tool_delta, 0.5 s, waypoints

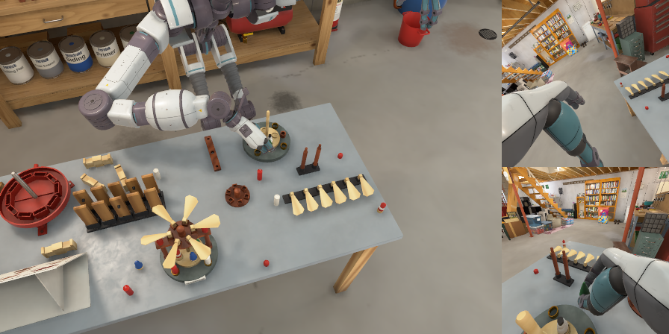R 69 1178 880, 49 85 20, 46 -5 -89, 6, tips 21 40 153, 24 76 155, 9 56 78. L 554 805 1168, 0 100 0, -42 0 91, 119, tips 21 14 152, 30 -130 154, 6 -130 154. Base. Camera 1299, 0 83 55, 100 0 0

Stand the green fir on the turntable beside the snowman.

R491407520502500499494t501511497i501490497m500500500 L499500500 B500500500
